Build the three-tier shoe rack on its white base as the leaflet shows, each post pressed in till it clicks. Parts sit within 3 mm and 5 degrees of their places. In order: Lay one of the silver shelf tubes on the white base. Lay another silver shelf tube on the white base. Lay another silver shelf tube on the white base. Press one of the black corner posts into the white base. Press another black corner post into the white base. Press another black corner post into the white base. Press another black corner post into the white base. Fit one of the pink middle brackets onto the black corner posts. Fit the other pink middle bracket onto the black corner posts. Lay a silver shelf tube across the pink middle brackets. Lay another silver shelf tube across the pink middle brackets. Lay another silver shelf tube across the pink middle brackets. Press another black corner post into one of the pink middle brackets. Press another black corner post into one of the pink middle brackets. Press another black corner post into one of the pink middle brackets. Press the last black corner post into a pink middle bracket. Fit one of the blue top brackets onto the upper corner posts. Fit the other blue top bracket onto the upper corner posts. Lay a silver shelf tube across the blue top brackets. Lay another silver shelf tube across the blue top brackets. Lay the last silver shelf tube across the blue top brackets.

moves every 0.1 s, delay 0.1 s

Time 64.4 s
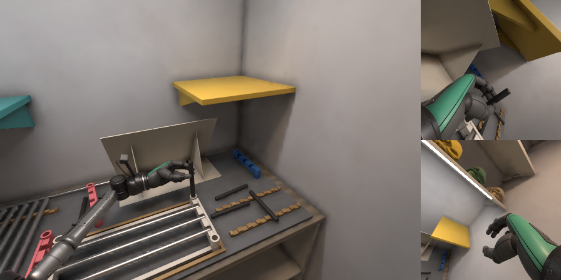C526 R552435292492577564490436576027t515526624i524568625m506568625r490540567l479539559e596488229 L474593377597500475475501403011t515466624i523440624m507441624r490457556l478458551e411591283 E522523

L500506499t506456474i497522490m498522488
L500509500t508451466i496526487m498526484
L500510500t509452466i499527486m499527483r500500499
L500510500l500499499
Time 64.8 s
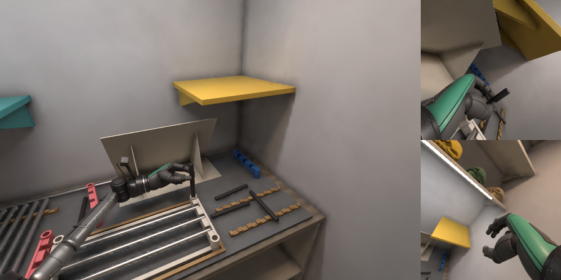C526 R552435292492577564490436576027t515526624i524568625m506568625r490540567l479539559e596488229 L474596377597500475475501403008t514464623i520440624m506441624r490457557l479459552e412592283 E522523

L500509500t508453467
L500508500
L500510500
L500510500
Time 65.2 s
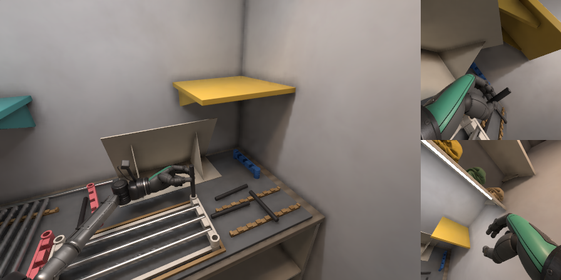C526 R552435292492576564490435576027t515526624i524568625m506568625r490540567l479539559e596488230 L474598378597499475475502403008t517463623i523440624m507441624r490457556l478458551e414593284 E522523

hold
L500505500
L500501500
hold
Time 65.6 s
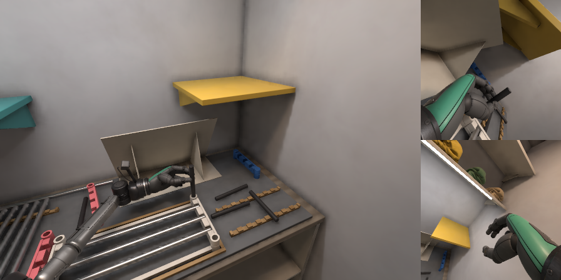C526 R552435292492576564490436576027t515526624i524568625m506568625r490540567l479539559e596488230 L474598377597499475475502403008t517463623i523440624m507441624r490457556l478458551e414593284 E522523

hold
hold
L500500500500500500500t505453468
hold
hold
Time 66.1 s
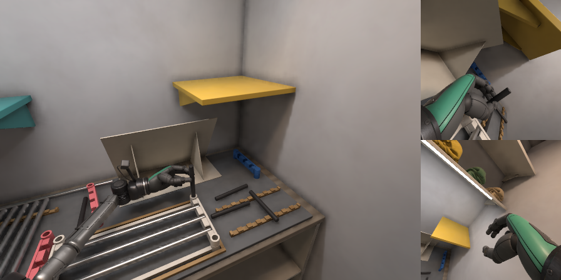C526 R552435292492576564490436576027t515526624i524568625m506568625r490540567l479539559e596488230 L474598377597500475475502403008t517463623i523441624m506441624r490457556l478458551e413592283 E522523

hold
L500500500
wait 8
Lt501471486i498515494m499516492
Lt500497499i500502499m500502499
Lt500501500i500499500m500499500
Lt500501500i500499500m499499500
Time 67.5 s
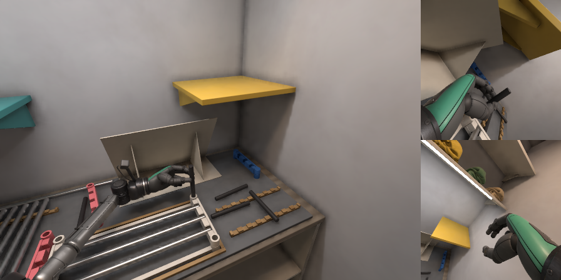C526 R552435292492577564490436576027t515526624i524568625m506568625r490540567l479539559e596488229 L474598377597500475475502403010t516465623i523440624m507440625r490457556l478458551e413592283 E522523

Lt500500499i500498500m500498500
Lt500501499i500498500m500498500
Lt499508500i500492500m500493500r500502502l500501501
Lt499509501r500501504l501502505
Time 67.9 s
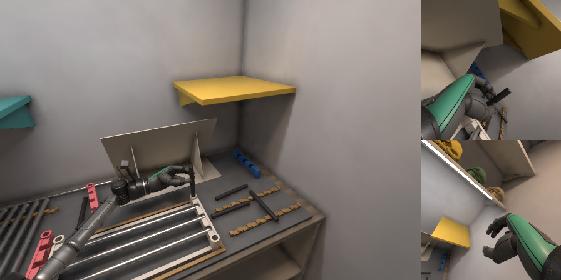C526 R552435292492577564490436576027t515526624i524568625m506568625r490540567l479539559e596488229 L474598377597500475475502403016t516467623i523437624m507437625r490457556l478458551e413592283 E522523

Lt499506501i501496500m500497500r500503505l500501503
Lt500501501i501500501r500501506l500502505
Li501502501l500501504
Lr500499503l501501504
